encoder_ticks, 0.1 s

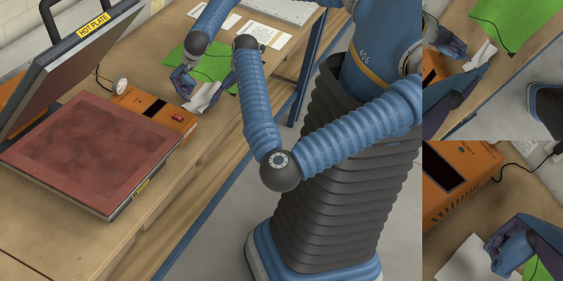R joints 53 58 -68 118 -123 92 -77, 573 -282 874, -29 31 -91, 62 -66 -42, 0, tips 22 47 90, 15 41 142, 7 34 80, -9 31 71. L joints 68 13 -83 116 67 -98 55, 413 -140 944, -39 38 -84, -61 59 54, 31, tips 62 -120 84, 27 -161 111, 4 -172 118, -18 -163 112. Torso joints 457. Camera 1073 1242 2157, -27 -68 -68, -95 28 11
2656,2707,1273,3390,648,3099,1170,0,22,47,90,15,41,142,7,34,80,-9,31,71,2817,2190,1099,3362,2805,933,2676,31,62,-120,84,27,-161,111,4,-172,118,-18,-163,112,457

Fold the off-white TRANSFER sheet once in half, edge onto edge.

2654,2707,1272,3390,646,3098,1170,0,22,48,91,13,51,145,7,34,80,-9,31,70,2818,2187,1099,3357,2806,934,2673,31,62,-121,84,27,-161,111,5,-172,118,-18,-163,111,457
